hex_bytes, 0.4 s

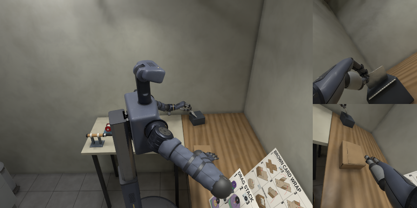R 245 1084 969, 4 100 4, 64 -5 77, 30, tips 55 104 75, 27 144 97, 4 154 102, -18 145 98, -40 123 85. L 236 1067 1611, 84 54 -3, -54 84 2, 0, tips 16 -44 123, 23 -54 125, 7 -52 125, -10 -42 56, -22 -41 51. Base. Camera 1192, -3 52 85, 100 6 0

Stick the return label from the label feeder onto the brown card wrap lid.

800800800800800800AEE8008008008008008008008008008008008008008008008066F3725800800800FFF800800800800800800800800800800800800800800800800800800
